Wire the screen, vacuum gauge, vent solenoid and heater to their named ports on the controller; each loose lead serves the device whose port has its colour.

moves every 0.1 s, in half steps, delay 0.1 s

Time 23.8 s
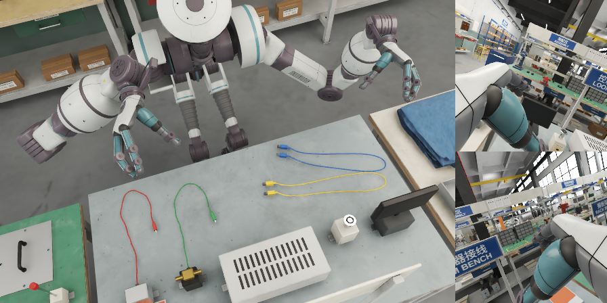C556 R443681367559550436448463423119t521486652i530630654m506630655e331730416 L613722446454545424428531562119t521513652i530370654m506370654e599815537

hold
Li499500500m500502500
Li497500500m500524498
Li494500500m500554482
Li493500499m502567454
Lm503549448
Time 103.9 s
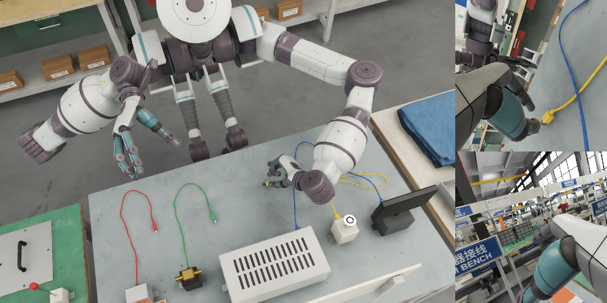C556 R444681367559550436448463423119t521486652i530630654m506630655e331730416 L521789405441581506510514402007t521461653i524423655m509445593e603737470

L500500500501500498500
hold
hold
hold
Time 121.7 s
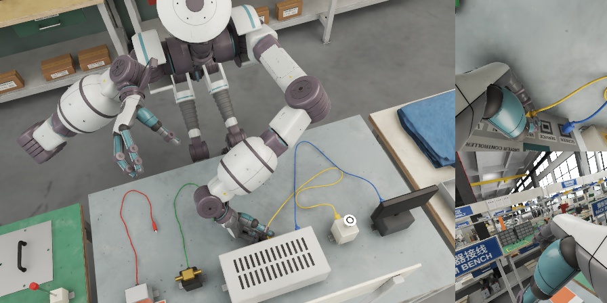C556 R443681367559549436448463423119t521486652i530630654m506630655e331730416 L514792352593520468523403507000t523457652i524428653m509446588e548714432

Lt504468486i505527488m500500496
Lm500500496
Lt504468486i505528487
Lt505468486m500500497
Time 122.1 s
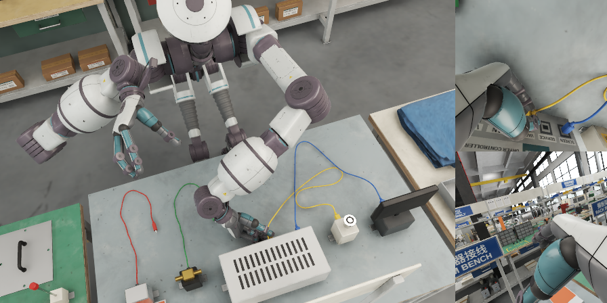C556 R443681367559549436448463423119t521486652i530630654m506630655e331730416 L514792352593520468523403507000t524456652i525428653m509446582e548714432

Lm500499497
hold
L499506504
L496506501
L494506498
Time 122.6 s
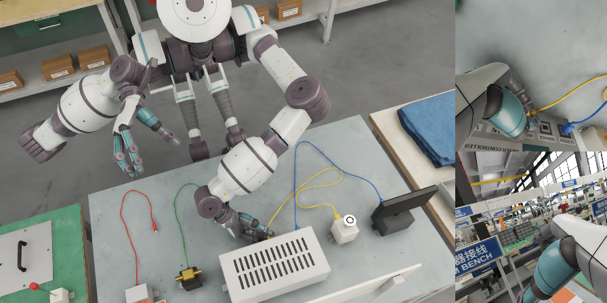C556 R443681367559549436448463423119t521486652i530630654m506630655e331730416 L514792352593519468523403506000t524456652i525428653m509445579e548714432

L496506494
L498506489
L501506485t505468486m500499499
L503506484
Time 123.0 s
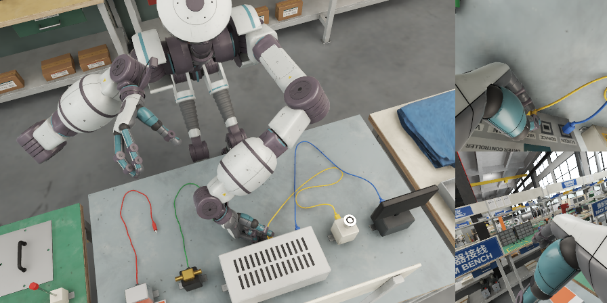C556 R444681368559549436448463423119t521486652i530630654m506630655e331730416 L514792351593520468523403506000t526456652i525428653m509445579e547714431

L504506482
L505506480t499469487i504529486
L507506479
L508506477
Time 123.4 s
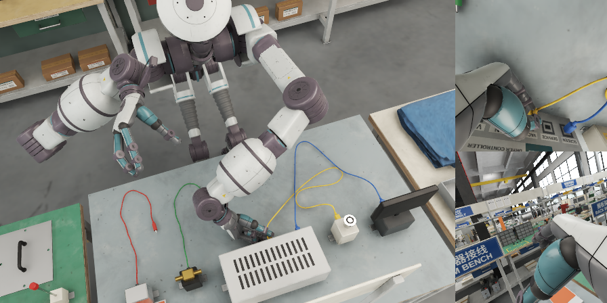C556 R443681368559549436448463423119t521486652i530630654m506630655e331730416 L513792350593520468523403505000t528456652i527428654m509444578e546715431

L510506478
L510506476
L511506474
L513506473
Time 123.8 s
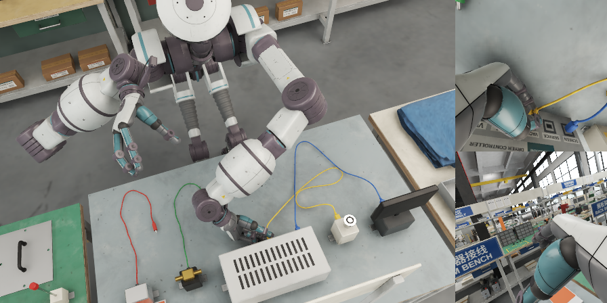C556 R443681368559549436448463423119t521486652i530630654m506630655e331730416 L513792350593520469522403506000t529456652i528428654m509444578e545715430

L514506471
L514508471
L513506473
L514506471
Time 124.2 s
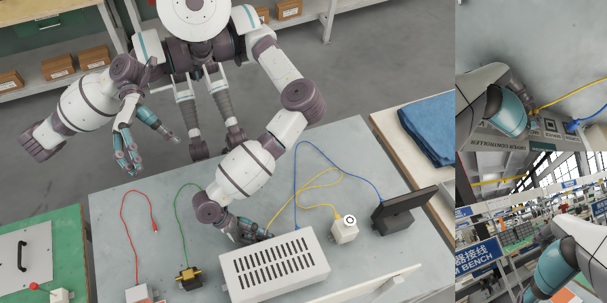C556 R443680368559549436448463423119t521486652i530630654m506630655e331730416 L513792348593520469522403506000t530456652i528428653m509444578e545716430

L515508469
L517508468
L502506494502500501500
hold
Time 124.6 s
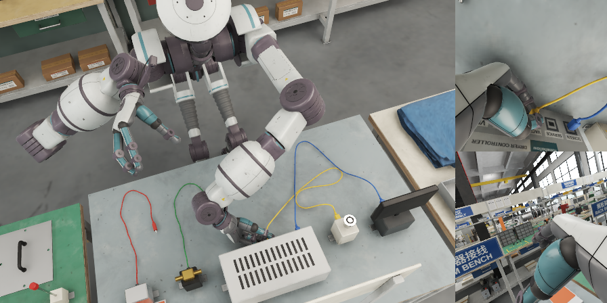C556 R443680369559549436448463423119t521486652i530630654m506630655e331730416 L513792348593519469522403505000t532456652i528428654m509444578e544716430

L503508492
hold
hold
hold
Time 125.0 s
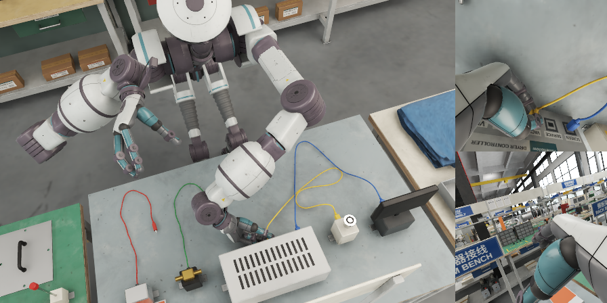C556 R443681368559549436448463423119t521486652i530630654m506630655e331730416 L513792348593519470522403505000t530456652i528428654m509444578e544716430

L500506500
L497506508
L497506508
hold
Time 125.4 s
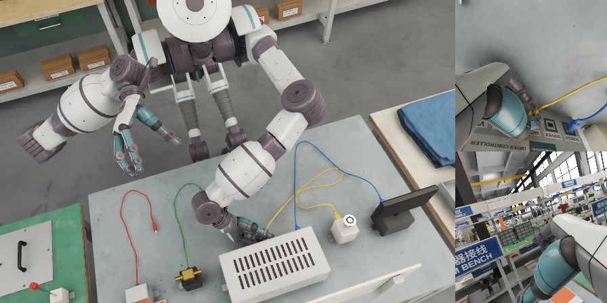C556 R443681367559550436448463423119t521486652i530630654m506630655e331730416 L513792349593519469522403505000t528456652i527428654m509444578e545716430

L496506505
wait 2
Lt499469486i503529486
Ri499500500m500492500
Ri496500500m500468494
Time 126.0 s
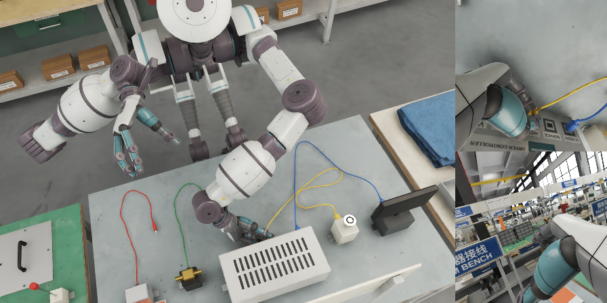C556 R444681367559549436448463423119t521486652i530630654m506629654e331730416 L513792349593519469522403505000t527456652i524428653m509444578e546716430

Ri493500499m501438471
Ri493500499m502436445
hold
hold
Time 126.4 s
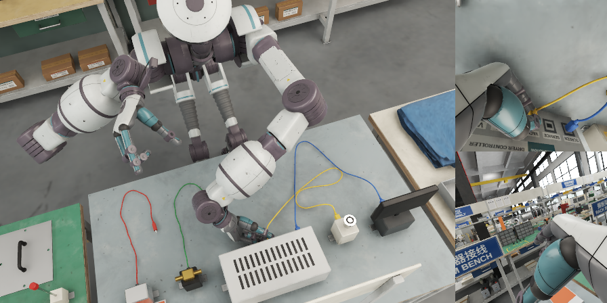C556 R444681367559549436448463423087t521486652i522629653m508557606e331730416 L513792349593519469522403505000t527456652i524428653m509444578e546716430

Rm501497491
Rm501499493
hold
Rt500501500i500495501 Lt500473489i505526488
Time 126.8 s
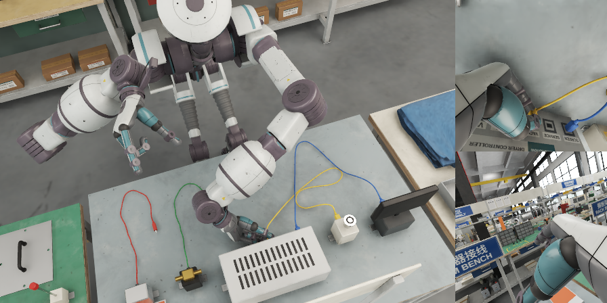C556 R444681367559549436448463423085t521486652i522629653m509554594e331730416 L513792349593519469522403505000t527456652i524428653m509444578e546716430

R500504500t500504501i500489502 L495504502t500487496i502512496
R500506500t500507502i500487502 Lt500501500i500499500
R502508501t500509501i500487501 L495502502
R503510499502502501500t500511500i500489500
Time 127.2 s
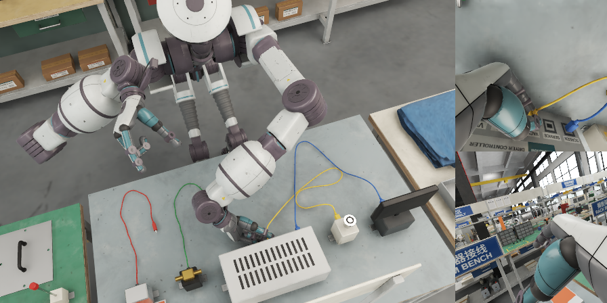C556 R444682367559549436448463423072t522493654i522615655m509554593e331731416 L513792349593520469522403505003t527459652i524427654m509444578e546716430

R503510499t500511500i500489500 L486496510499500504500
R502508501t500510500i500489495 L473486524497500508500
R501508503t500510500i501489489 L473458548492500523500e546466526
R499508502t500509499i502490484 L486430571486500542500t495502501i500497501m499502515e600452555
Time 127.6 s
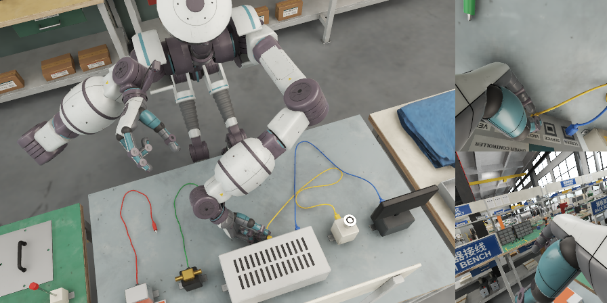C556 R444684367559550436447464423048t522508653i523598647m509554593e331731416 L508787356590529468534406509002t527457652i524427654m509444578e550713433

R503508503t500510493i502491485 L512414589483500551500t495499500i500501500m499502513e642454584
R507508504501502503500t501511486i502491491 L535416596484500552500t495504501i499496501m499500512e656472602
R506508502t502511482i502491497 L549420597488498549500t498502501i499498501m500500503e653482615
R504510501t502509486 L560428597490498543500t499503501m500500502e643494625
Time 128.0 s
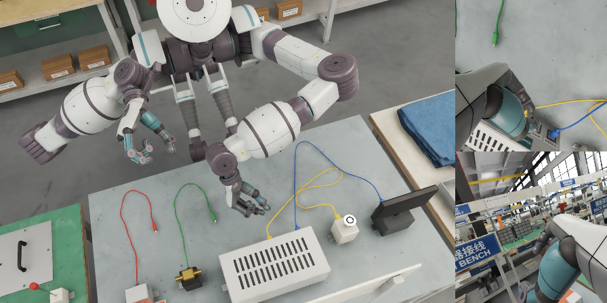C556 R445686368558551436447464423030t523521641i525588635m509554593e331731416 L513772374576553463562423518005t522460653i524424655m508446592e580705453

R509542503503504503500t501509493i501495500 L566436597490498537500m500500501e629504630
R520582509508510507500t500509498i500496500 L571440594491498533500e616508637
R527608513511514510500t500508499 L576444593492498529500
R529612514515516511500t500506499e540522469 L581448591494498525500
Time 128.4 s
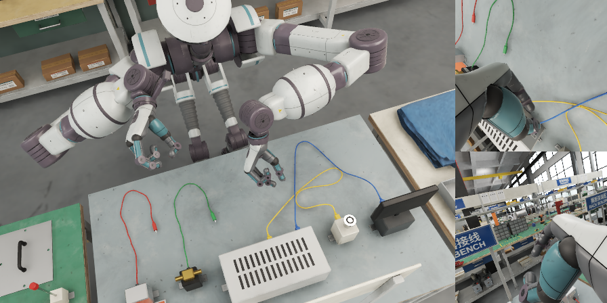C556 R448701370552556435444465425017t524531634i526582635m509554593e334735413 L527759394561567458578442523006t521461653i523423655m508446593e606707481

R526602511515516511500t500502500e543518468 L573460582495500520500
R520584509514516509500t500501500e544510471 L562466567497500516500
R518572508514514509500t500498500i500499500e538496475 L553472556497498514500
R517566506514512509500t501501499i501496499m500500498e520452490 L548474550498498512500
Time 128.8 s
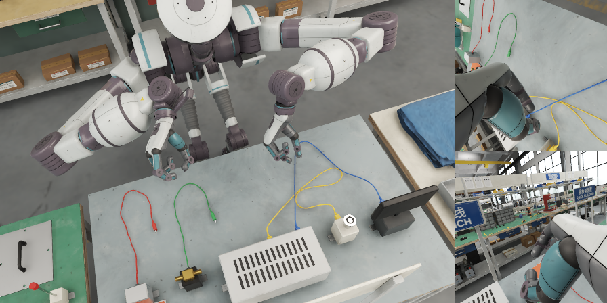C556 R453722372540566437438469428014t524533633i526581635m509554593e343737407 L541751410552573455586455525006t521461653i523423655m508446593e619712507

R517560506514512509500t500502500i500500499m500500499e508412501 L546480550499500508500
R513554506515514507500t500502500i500501500e509400503 L545480547499500508500
R512554508515514507500m500500501e521412501 L542482544497498508500
R515558507516514508500e534412499 L546480545497498508500
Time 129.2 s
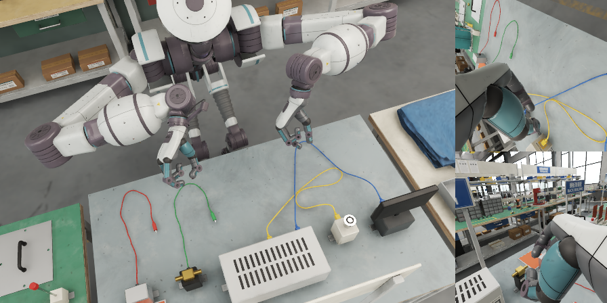C556 R455733373532572439433472431012t524535633i526581635m509554592e345719408 L549748419548575454588460526006t521461653i523423655m508446593e623717524

R520570505522518510500e553404495 L556478553499500510500
R520580505526524511500e569408490 L565474562499500510500
R523590508532530513500e584424482 L576474574499500510500
R525598508539534511500e597450476 L584470582496500511500
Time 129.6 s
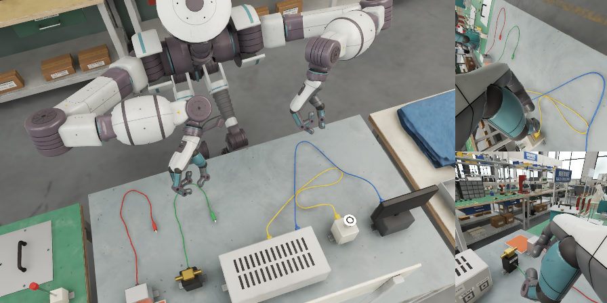C556 R459751375518584449424479439012t524535633i526581635m509554593e359701405 L562742433542577452591467526006t521461653i523423655m508446593e626724547

R525600506543536510500e594480471 L590470583497500509500
R522594503544538507500e583498473 L590472583499500508500
R518588502543538504500e572496480 L574478568500498506500
R515584501542538502500e561490487 L550486545501498504500
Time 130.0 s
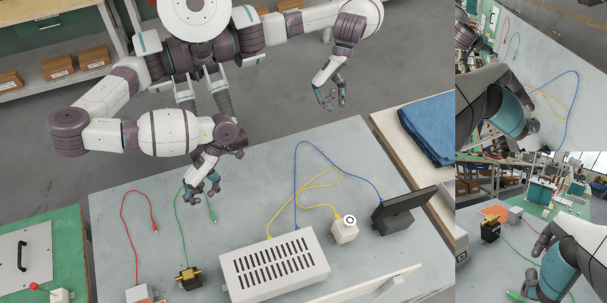C556 R463774377502597478408492461012t524535633i526581635m509554593e377698400 L581736451537579450593474527006t521461653i523423655m508446593e623734572

R513588500537532498500e557484494 L526492522
R511596499528524497500e541502491 L510498508
R508580501518512498500e528526486
R504558501507504498500e513530487 L499500497500500500500
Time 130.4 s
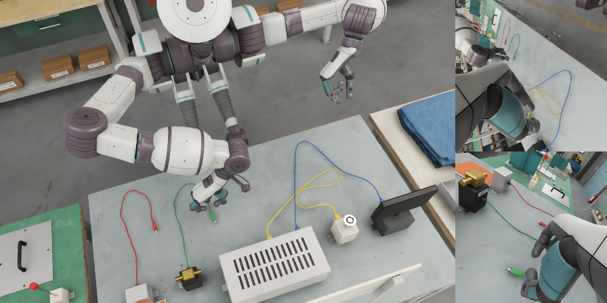C556 R465791378501600495403499474012t524535633i526581635m509554593e387699398 L584736453536579451593474527006t521461653i523423655m508446593e622736575

R500530500e506516494
R499512502
L499500502
hold
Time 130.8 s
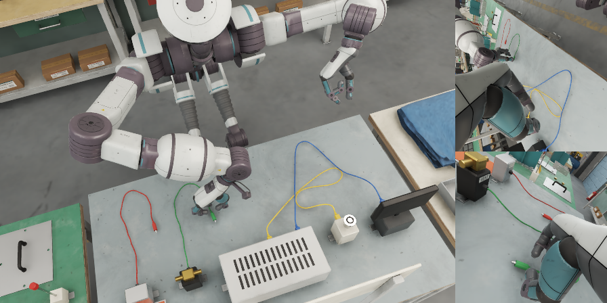C556 R465795378501600495403500474012t524535633i526581635m509554593e388701397 L584736453536579451593474527006t521461653i523423655m508446593e622735575

hold
R501502498
R502504494
R503508492500502500500
R503510492
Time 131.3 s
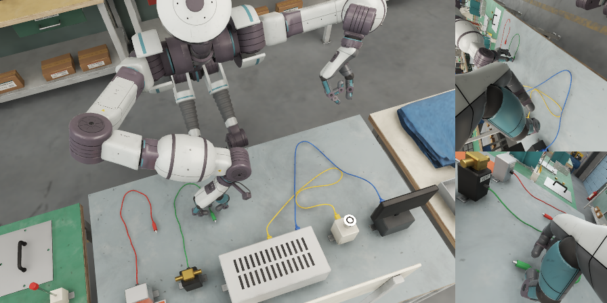C556 R466796377501600495403500475012t524535633i526581635m509554593e388702396 L584736453536579451593474527006t521461653i523423655m508446593e622735575

R503510492
R501510496
R501510498
R500512500
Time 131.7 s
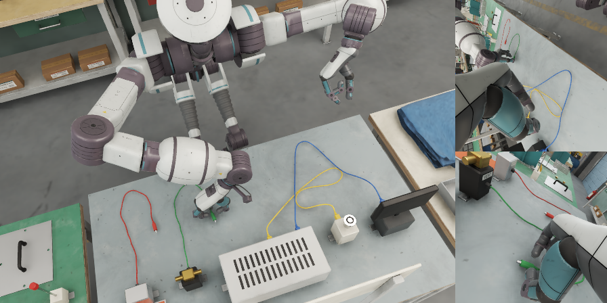C556 R466798376501600495403500475012t524535633i526581635m509554593e389704396 L584736453536579451593474527006t521461653i523423655m508446593e622735575

R500512500
R500512500
R500510500
R500510500
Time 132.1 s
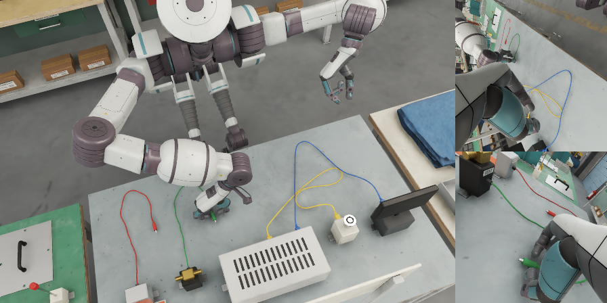C556 R466801376501600495403500475012t524535633i526581635m509554593e389705395 L584736453536579451593474527006t521461653i523423655m508446593e622735575

R500512500
R500512500
R500512500
R500500500
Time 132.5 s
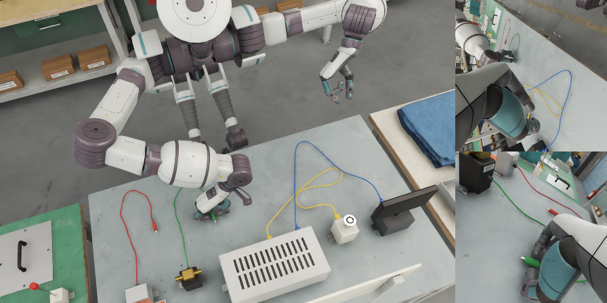C556 R466802376501600495403500475012t524535633i526581635m509554593e389706395 L584736453536579451593474527006t521461653i523423655m508446593e622735575

hold
hold
hold
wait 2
Rt500501500i500499500
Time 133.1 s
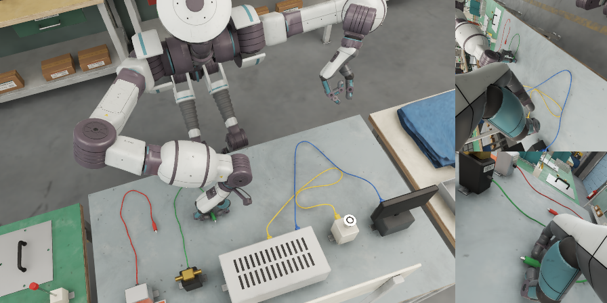C556 R466802376501600495403500475012t524535633i526581635m509554593e389706395 L584736453536579451593474527006t521461653i523423655m508446593e622735575

Rt500504500i500496500
Rt500505500i500495500
Ri501495500
R503502499i501495500
Rt500501500i501495500
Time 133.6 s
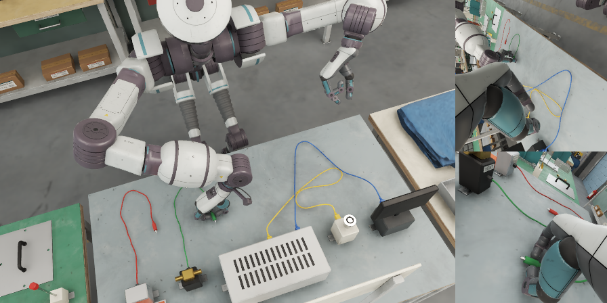C556 R466802376501600495403500475003t524540633i527574635m509554593e389706395 L584736453536579451593474527006t521461653i523423655m508446593e622735575

Rt500502500i500496500
Rt500503500i500496500
Rt500504500i500499500
Rt501505498i501496498m500500499
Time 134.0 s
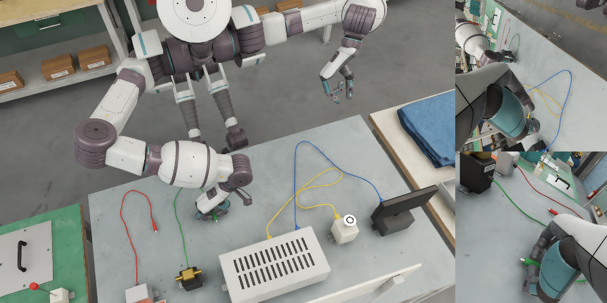C556 R466802376501600495403500475000t524542633i527571635m509554593e389706395 L584736453536579451593474527006t521461653i523423655m508446593e622735575

Rt501512494i502488494m500500496
R500498500t503519489i504482489
R501480498501500498500i504482489m500500496
R504458495502502494500t503520490i504481489m500500496
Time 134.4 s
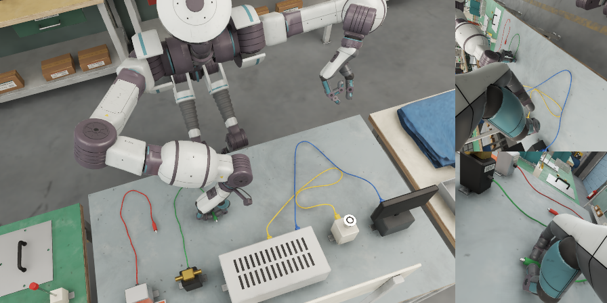C556 R466801376502600495403501475000t524544632i527570634m509554589e389706395 L584736453536579451593474527006t521461653i523423655m508446593e622735575

R521442482505504485500m500500496
R541438465510506476500m500500496
R560452449512508470500i504481488m500500496e496500501
R570478437511508468500e508514494
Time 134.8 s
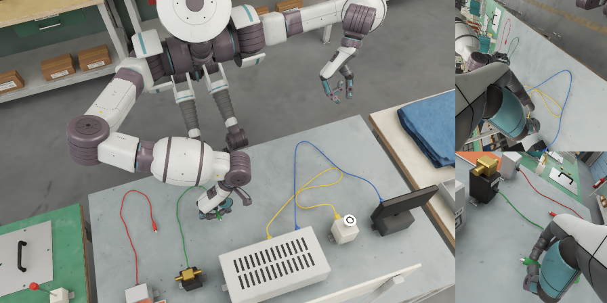C556 R477788368520598502404520481000t524545632i527570635m509555583e386704396 L583736453536579451593474527006t521461653i523423655m508446593e622735575

R568504430511508468500m500500496e512530489
R561524426511508468500e511544487
R543528435506506475500e510540489
R523526451502504482500m500501498e501534492
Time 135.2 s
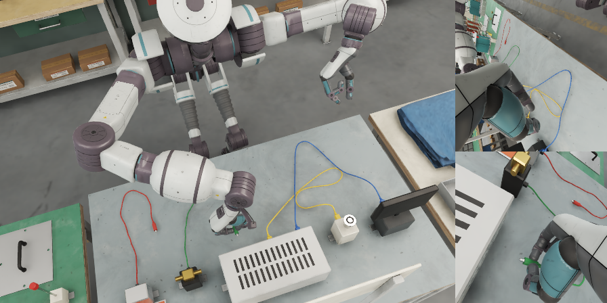C556 R488792355537593507408538487000t524545632i528570635m509555580e390712394 L584736453536579451593474527006t521461653i523423655m508446593e622736575

R512512472499502489500e497516497
R503506491
hold
hold
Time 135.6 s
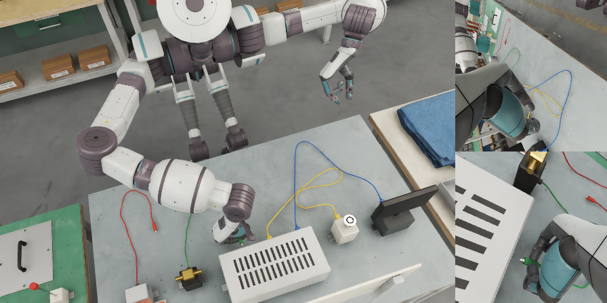C556 R490793351542591507410542488000t524545632i528570635m509556579e389714393 L584736453536579451593474527006t521461653i523423655m508446593e622735575

R499502489500502500500
R501502479500504500500
R502502475498506499500
R501500477498506499500
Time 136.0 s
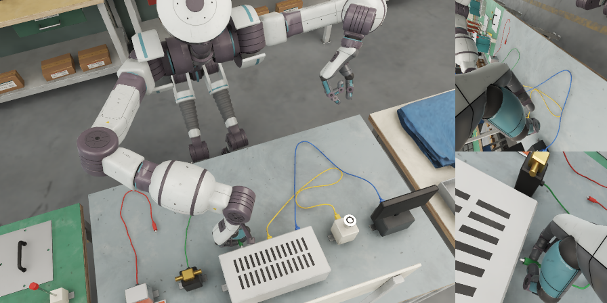C556 R490794347542591505410542490000t524545632i528570635m509556579e391714393 L584736453536579451593474527006t521461653i523423655m508446593e622735575

R501500484
R504500489
R503500491
R503500492
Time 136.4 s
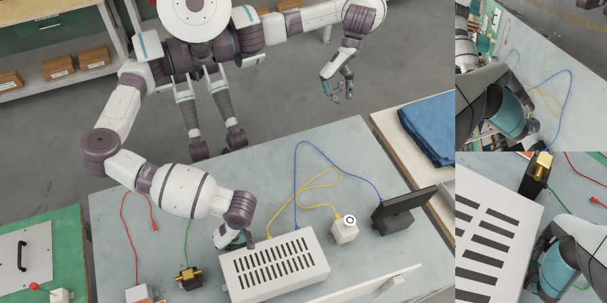C556 R491794345542591505410542491000t524545632i528570635m509556579e392715393 L584736453536579451593474527006t521461653i523423655m508446593e622735575

R503500492
R503500492
R501500492
R503500491
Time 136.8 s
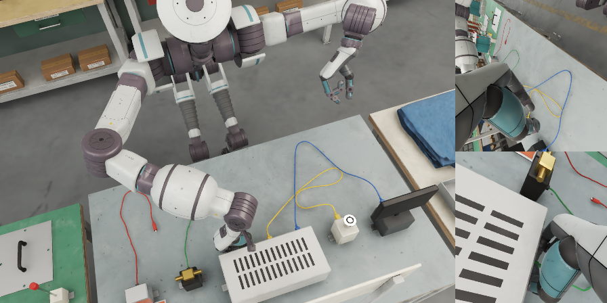C556 R491794344542591505410542491000t523545632i528570635m509556579e393715392 L584736453536579451593474527006t521461653i523423655m508446593e622735575

hold
hold
hold
R503500491
R507498485
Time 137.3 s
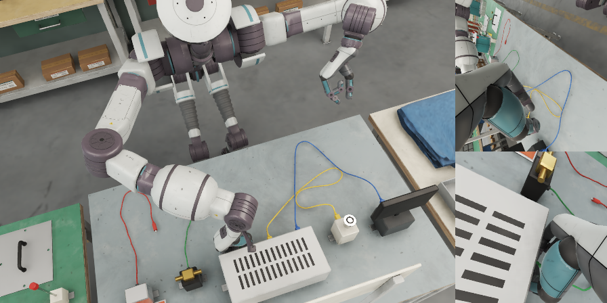C556 R491794343542591504410542491000t523545632i528570635m509556579e393716392 L583736453536579451593474527006t521461653i523423655m508446593e622735575

R508498484
R509500486
R507500485
R507500485
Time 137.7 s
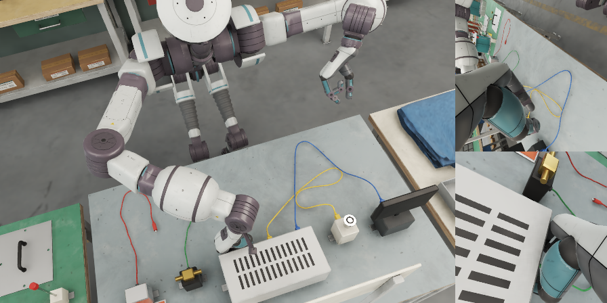C556 R492794342542591504410542491000t522545632i527570635m509556579e395716392 L583736453536579451593474527006t521461653i523423655m508446593e622735575

R507500485
R507502485
R506500487e508492501
R506496489
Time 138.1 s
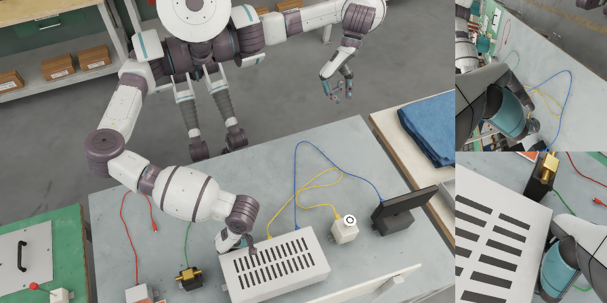C556 R492794342542591504410542492000t521546632i527570635m509556579e395716392 L583736453536579451593474527006t521461653i523423655m508446593e622735575

R504498493
R501500496
R501500498
R500500500
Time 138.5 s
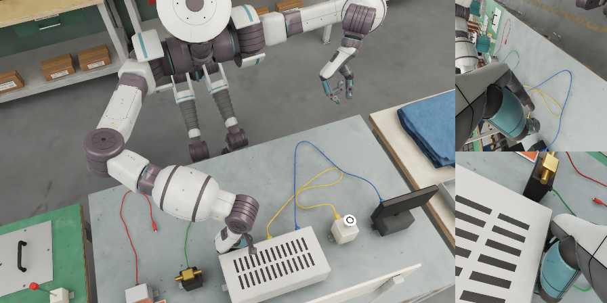C556 R492794342542591504410542491000t522546632i528570635m509556579e394715392 L584736453536579451593474527006t521461653i523423655m508446593e622735575

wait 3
R499500502
R499500504
R499500504
hold
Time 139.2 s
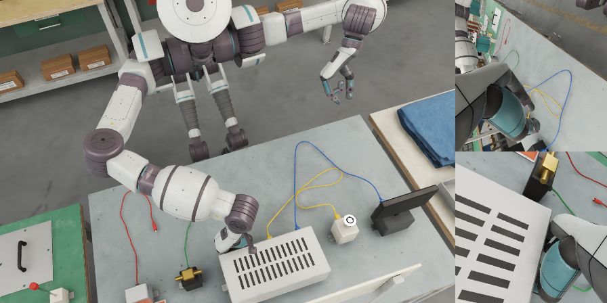C556 R492794342542591504410542491000t523545632i528570635m509556579e394715392 L584736453536579451593474527006t521461653i523423655m508446593e622735575

hold
R500500500
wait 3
R499500502t502512494i502488493
R499498504t500502499i500498499
Rt500499500i500501500
hold
R499500504t500500499i500501500
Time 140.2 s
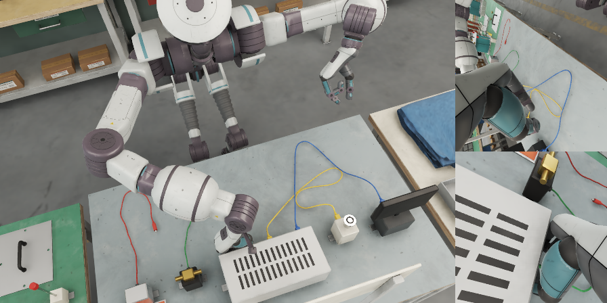C556 R491793342542591504410542491000t523543633i527572635m509556579e394715392 L584736453536579451593474527006t521461653i523423655m508446593e622735575

Rt500500499
Rt500496500i500504500
Rt501494500i499507499m500499506
Rm500498509
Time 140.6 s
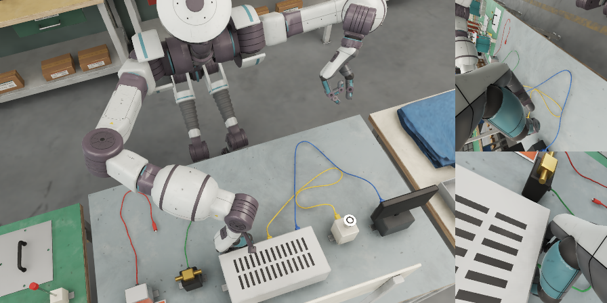C556 R491794343542591504410542491005t523540633i527575635m509555580e394715392 L584736453536579451593474527006t521461653i523423655m508446593e622735575

Rt501498501i499503500m500499511
Rt501501501i500500501m500500508
R500498500m500501505
R499492504i500499500
